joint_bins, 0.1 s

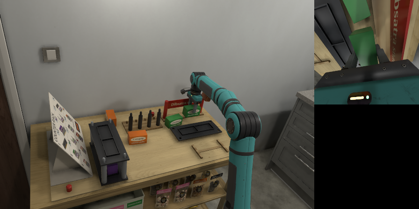R joints 4 18 83 0 79 78, 834 -60 110, 1 0 -100, 99 13 0, 49. Camera -411 613 985, 80 -28 -53, -26 -96 10

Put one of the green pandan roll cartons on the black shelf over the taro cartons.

124 125 128 128 131 124 109
